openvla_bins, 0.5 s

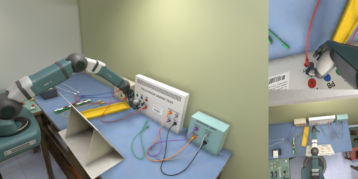R 58 123 1239, 87 36 34, -50 52 69, 12, tips 18 28 106, 18 66 107, 6 43 74. Base. Camera 720, 5 -90 -43

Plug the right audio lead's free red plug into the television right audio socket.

142 140 131 127 131 129 24 128 127 129 128 129 129 128 128 129 128 128 128
